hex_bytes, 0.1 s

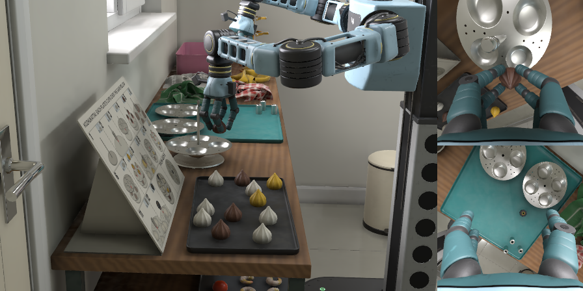R 53 344 2096, -29 94 -18, -53 0 85, 112, tips 19 -66 131, 19 66 131, -19 66 131, -19 -66 131. L 7 453 1625, 0 100 0, 62 0 79, 15, tips 19 16 131, 19 -15 130, -19 -16 130, -19 16 131. Base. Camera 564, 0 30 95, 100 -1 0

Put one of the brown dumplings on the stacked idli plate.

80080080080080080000080080080080080080080080080080080080081A81484D800800800FFF800800800800800800800800800800800800800800800
